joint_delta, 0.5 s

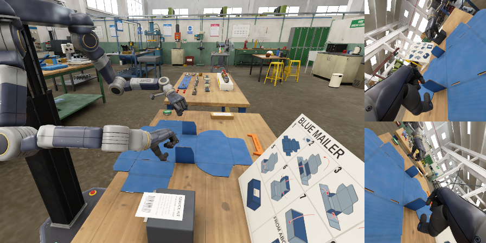R joints 53 31 -56 74 83 -57 -92, 576 -172 888, 47 24 -85, 29 87 41, 14, tips 18 27 106, 17 68 108, 6 43 74, -10 40 67, -21 39 59. L joints 55 32 -61 74 85 -55 -91, 572 167 888, 47 -24 -85, -30 86 -41, 14, tips 17 -26 106, 17 -67 108, 6 -43 75, -10 -40 66, -22 -39 60. Torso joints 639. Base. Camera 681 -725 1262, -11 91 -41, 99 11 0

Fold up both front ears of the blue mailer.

R768314400711280291551499t500500500i500500501m500500500r500501500l501500500 L813353342703304313563499t500500500i500500500m500499500r500500500l501500500 B500500500
